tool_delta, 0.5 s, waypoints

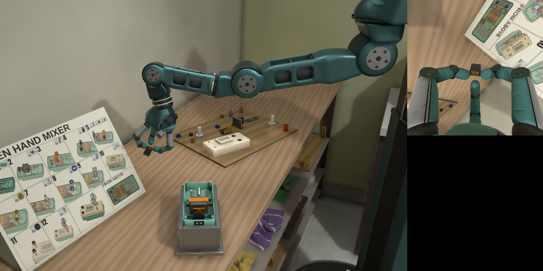R -179 561 1044, -40 91 11, -82 -41 41, 17, tips 0 -19 137, 17 10 137, -10 6 132. Base. Camera 702, -1 45 89, 100 1 0

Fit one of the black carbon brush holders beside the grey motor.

R548490492494509425485t500504497i494493495m500500499 B500500500
